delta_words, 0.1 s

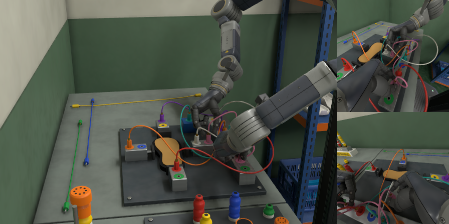R 119 509 1090, 14 74 -66, -99 6 -14, 8, tips 15 30 124, 15 63 125, 6 44 74, -10 40 66, -22 39 59. L 195 523 966, 46 78 43, 74 -7 -67, 0, tips 13 -36 124, 17 -57 126, 7 -45 62, -10 -43 56, -22 -42 51. Base. Camera 593, 0 38 93, 100 0 0

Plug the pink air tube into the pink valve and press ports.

R left 1 near 1 tipaway 0t500501500i500498499m500500500r500500500l500500500 L right 1 down 5 near 1 tipaway 0t508463480i507538477m500500500r500500500l500500500 B500500500
